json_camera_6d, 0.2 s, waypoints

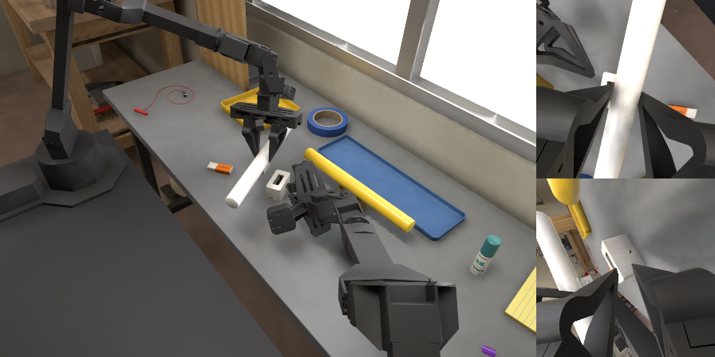R 48 29 900, -43 -11 90, 28 92 25, 18. L -9 -51 891, -3 90 44, -90 -21 38, 29. Camera 677, -1 -74 -68
{"right": {"position": [0.048, 0.029, 0.900], "rotation": [0.857, -0.363, 0.366, 0.285, 0.925, 0.252], "gripper": 0.018}, "left": {"position": [-0.009, -0.051, 0.891], "rotation": [-0.430, 0.388, -0.815, -0.902, -0.211, 0.376], "gripper": 0.029}}

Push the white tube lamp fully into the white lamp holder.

{"right": {"position": [0.041, 0.028, 0.904], "rotation": [0.857, -0.362, 0.367, 0.284, 0.926, 0.250], "gripper": 0.018}, "left": {"position": [-0.007, -0.053, 0.891], "rotation": [-0.431, 0.388, -0.815, -0.902, -0.212, 0.376], "gripper": 0.019}}
